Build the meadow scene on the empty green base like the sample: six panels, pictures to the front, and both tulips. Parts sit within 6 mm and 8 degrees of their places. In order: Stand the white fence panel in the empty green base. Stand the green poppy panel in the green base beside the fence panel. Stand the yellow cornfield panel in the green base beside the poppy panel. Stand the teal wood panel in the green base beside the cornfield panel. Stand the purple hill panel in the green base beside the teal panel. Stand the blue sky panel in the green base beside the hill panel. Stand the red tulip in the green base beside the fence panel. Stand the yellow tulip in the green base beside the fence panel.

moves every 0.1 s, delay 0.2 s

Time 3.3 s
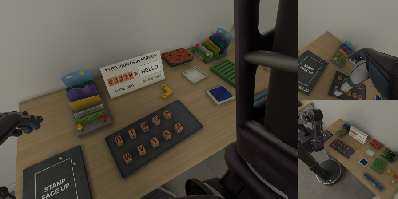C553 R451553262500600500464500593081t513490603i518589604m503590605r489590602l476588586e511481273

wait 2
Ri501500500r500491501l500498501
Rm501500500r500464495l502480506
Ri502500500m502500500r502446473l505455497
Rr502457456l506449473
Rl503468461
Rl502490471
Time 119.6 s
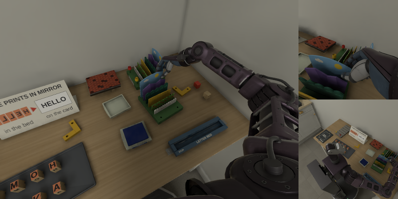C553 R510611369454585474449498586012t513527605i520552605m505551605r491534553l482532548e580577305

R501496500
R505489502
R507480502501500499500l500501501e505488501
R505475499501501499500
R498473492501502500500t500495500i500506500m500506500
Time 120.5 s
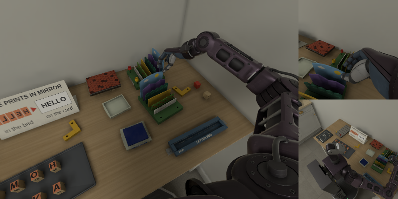C553 R512601368454585476450497587017t513525605i520554605m505554605r491534555l482533550e583572304

R465504455505508500500
R467507459504507500500
R470508464503505500500
R475507471502504500500
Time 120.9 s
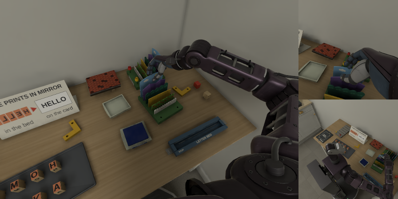C553 R499598351453587488460491591023t513522605i520557605m505557605r491534555l482533550e587571301

R482506479
R488504486
R494502493
hold
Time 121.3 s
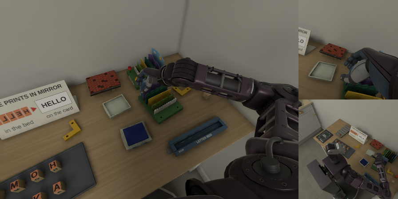C553 R490601341452588493465488593023t513522605i520557605m505557605r491534555l482533550e583577302

hold
hold
B500501500
B499507500
B498515500
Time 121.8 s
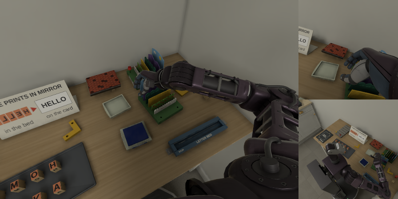C553 R488602338452588493465489593023t513522605i520557605m505557605r491534555l482533550e582578302

B498525499
B497534499
B496542499
B495548500
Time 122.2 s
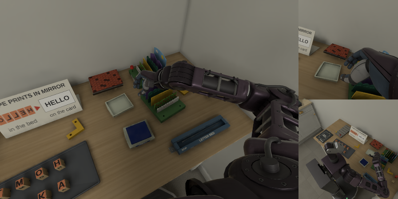C553 R487602338452587493465489593023t513522605i520557605m505557605r491534555l482533550e580578302

B494554499
B494560499
B493565499
B493569499
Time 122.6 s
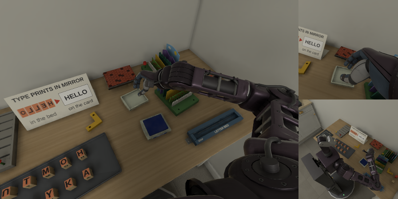C553 R488602338452588493465489593023t513522605i520557605m505557605r491534555l482533550e581578302

B493571498
B493571498
B493570499
B493568499
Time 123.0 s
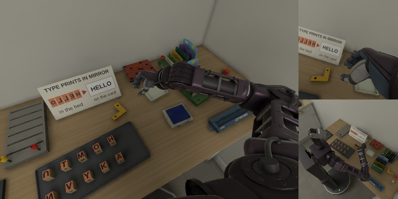C553 R488602338452588493465489593023t513522605i520557605m505557605r491534555l482533550e582578303

B493566499
B494562499
B494558499
B495551499
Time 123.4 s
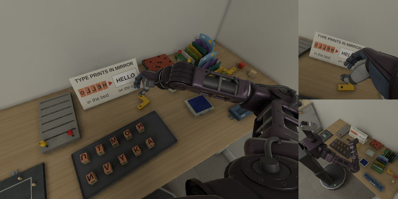C553 R488602338452588493465489593023t513522605i520557605m505557605r491534555l482533550e583578302

B496543499
B497535499
B497527499
B498519500
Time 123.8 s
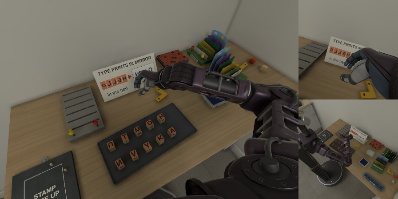C553 R489602338453588493465489593023t513522605i520557605m505557605r491534555l482533550e583578303

B499510500
hold
hold
hold
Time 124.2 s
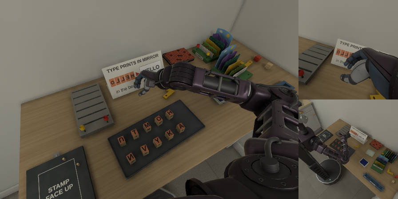C553 R489602338453588493465489593023t513522605i520557605m505557605r491534555l482533550e583578303

hold
hold
hold
hold
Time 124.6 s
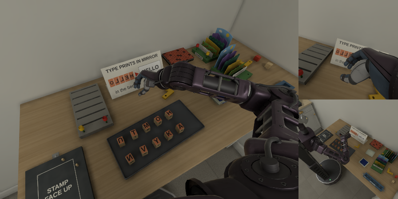C553 R488602338452588493465489593023t513522605i520557605m505557605r491534555l482533550e582578302

R498500499
R492502494
R483505488501499500500
R472510481503498500500
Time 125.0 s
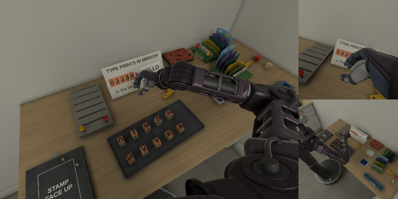C553 R488602338452588493465489593023t513522605i520557605m505557605r491534555l482533550e582578302

R463515476504497500500
R456518472505496501500
R454520471506495501500
R458520473506495501500
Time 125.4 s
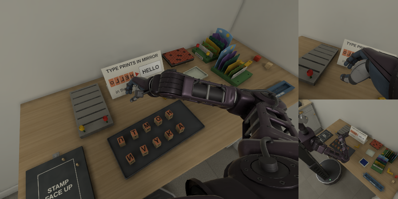C553 R479606332452588494463486592023t513522605i520558605m505557605r491534555l482533550e574586304

R465519479505497500500e469524497
R475517486503498500500
R483514492
R491509496
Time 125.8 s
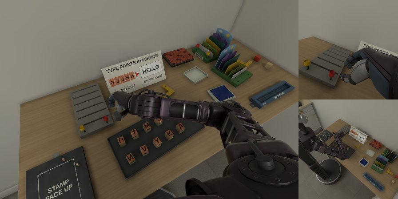C553 R463613322452588498458479588023t513522605i520558605m505557605r491534555l482533550e560598304

hold
hold
hold
hold
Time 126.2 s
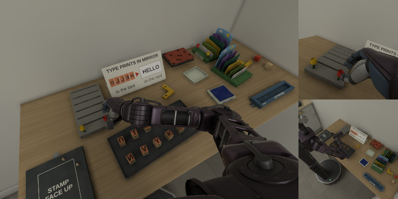C553 R458617320452588499457478588023t513522605i520558605m505557605r491534555l482533550e556601303

hold
Re501496498
Re502493496
R499501499e503491495
Re503491494
Re503489493
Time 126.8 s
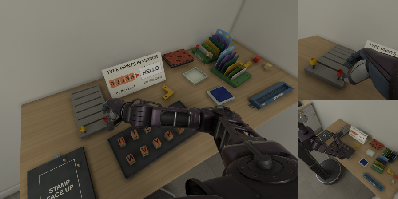C553 R458620320452588498457478588023t513522605i520558605m505557605r491534555l482533550e556602302

Re502488492
Re502486492
Re502485491
Re502484491
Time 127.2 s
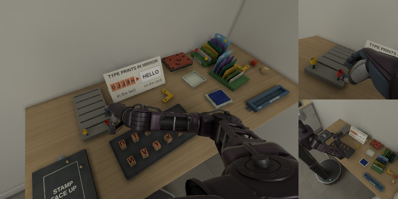C553 R458627320452588498457478588023t513522605i520558605m505557605r491534555l482533550e557605300

Re501484491
Re501484491
Re500484491
Re500484492
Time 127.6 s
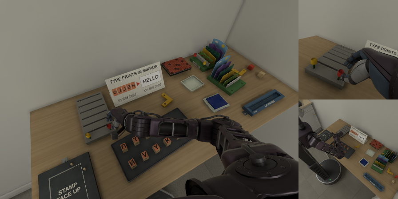C553 R458636320452588498457478588023t513522605i520558605m505557605r491534555l482533550e557608296

Re499484492
Re499484492
Re498485492
Re498487493
